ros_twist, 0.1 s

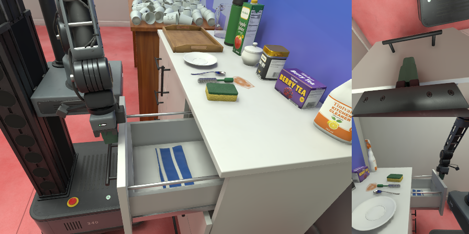R 154 -315 757, 8 0 -100, 0 100 0, 0. Camera 219 -758 1158, 19 78 -60, 98 -19 7

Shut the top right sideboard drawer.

twist: {linear: {x: 0.159, y: -0.001, z: -0.013}, angular: {x: -0.03, y: -0.56, z: 0.00}}
gripper: {position: 0.000}
